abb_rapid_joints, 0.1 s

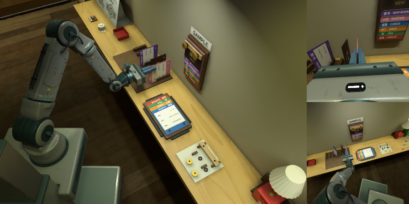R joints 16 51 -24 121 29 -71 10, 499 -443 108, 49 -87 0, -87 -48 2, 1. Torso joints 472. Base. Camera -407 -466 984, 61 2 -79, 1 -100 -1
MoveAbsJ [16.3,50.7,-23.9,120.9,28.9,-71.4,9.6], vmax, fine, tool0;
g_MoveTo 1.3;
Set_torso [472.0];
Set_base [0.0,0.0,0.0];

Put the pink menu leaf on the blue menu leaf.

MoveAbsJ [16.3,50.3,-24.0,120.9,28.8,-71.2,9.5], vmax, fine, tool0;
g_MoveTo 0.0;
